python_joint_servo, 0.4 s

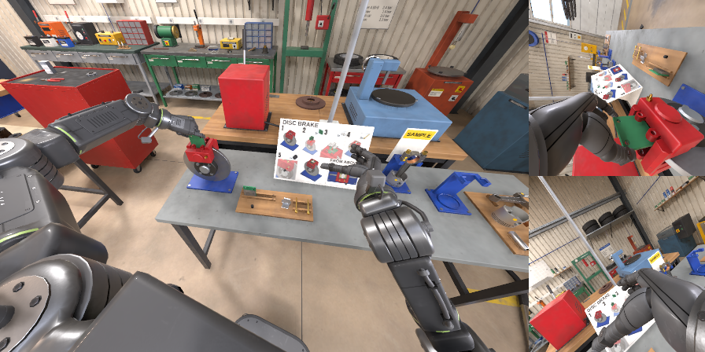R joints 31 20 -40 139 -7 -78 115, 489 -10 1192, 57 79 -23, 82 -56 9, 81, tips 13 -10 103, 18 89 104, 3 90 105, -11 90 102, -24 88 86. L joints 95 79 -101 73 135 -51 -112, 565 502 1074, 59 16 -79, -27 96 0, 37, tips 13 -5 105, 13 -71 105, 5 -38 52, -9 -36 47, -19 -36 43. Torso joints 786. Base. Camera 128 33 1458, 64 26 -72, 38 -92 0
right.servo_j([0.548, 0.342, -0.701, 2.430, -0.118, -1.353, 2.000])
right.gripper.move(0.081)
right.move_thumb(0.013, -0.010, 0.103)
right.move_index(0.018, 0.089, 0.104)
right.move_middle(0.003, 0.090, 0.105)
right.move_ring(-0.011, 0.090, 0.102)
right.move_little(-0.024, 0.088, 0.086)
left.servo_j([1.658, 1.380, -1.759, 1.269, 2.356, -0.882, -1.949])
left.gripper.move(0.037)
left.move_thumb(0.013, -0.005, 0.105)
left.move_index(0.013, -0.071, 0.105)
left.move_middle(0.005, -0.038, 0.052)
left.move_ring(-0.009, -0.036, 0.047)
left.move_little(-0.019, -0.036, 0.043)
torso.move(0.786)
base.move(0.000, 0.000, 0.000)

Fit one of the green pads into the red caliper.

right.servo_j([0.547, 0.343, -0.700, 2.431, -0.119, -1.353, 2.001])
left.servo_j([1.645, 1.379, -1.758, 1.271, 2.364, -0.870, -1.960])
left.gripper.move(0.022)
left.move_thumb(0.013, -0.015, 0.105)
left.move_index(0.013, -0.061, 0.105)
left.move_little(-0.018, -0.036, 0.043)
base.move(0.000, 0.000, 0.001)
